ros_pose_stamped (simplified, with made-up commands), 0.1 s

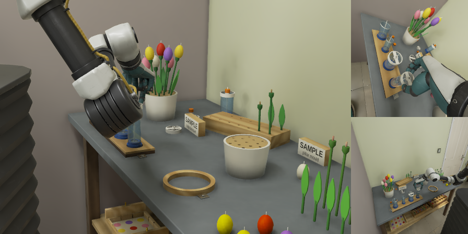R 379 -346 145, -1 0 -100, 97 -25 -1, 38, tips 16 19 124, 24 71 125, 7 73 125, -10 43 56, -22 42 51. Base. Camera -1010 -578 523, 96 8 -29, 9 -100 1
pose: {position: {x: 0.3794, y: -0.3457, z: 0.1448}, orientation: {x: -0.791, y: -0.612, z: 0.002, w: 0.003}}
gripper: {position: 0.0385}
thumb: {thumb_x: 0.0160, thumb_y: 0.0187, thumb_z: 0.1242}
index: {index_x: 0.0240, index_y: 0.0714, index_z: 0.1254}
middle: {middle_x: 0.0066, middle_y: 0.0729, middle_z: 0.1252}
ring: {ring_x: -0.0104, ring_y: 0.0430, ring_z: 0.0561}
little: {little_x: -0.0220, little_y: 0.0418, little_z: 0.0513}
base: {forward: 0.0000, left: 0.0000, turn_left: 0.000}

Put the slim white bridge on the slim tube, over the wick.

pose: {position: {x: 0.3795, y: -0.3449, z: 0.1437}, orientation: {x: -0.791, y: -0.612, z: 0.002, w: 0.003}}
gripper: {position: 0.0236}
thumb: {thumb_x: 0.0169, thumb_y: 0.0308, thumb_z: 0.1221}
index: {index_x: 0.0231, index_y: 0.0664, index_z: 0.1245}
middle: {middle_x: 0.0064, middle_y: 0.0663, middle_z: 0.1234}
ring: {ring_x: -0.0107, ring_y: 0.0426, ring_z: 0.0556}
little: {little_x: -0.0216, little_y: 0.0418, little_z: 0.0513}
base: {forward: -0.0001, left: 0.0000, turn_left: 0.000}
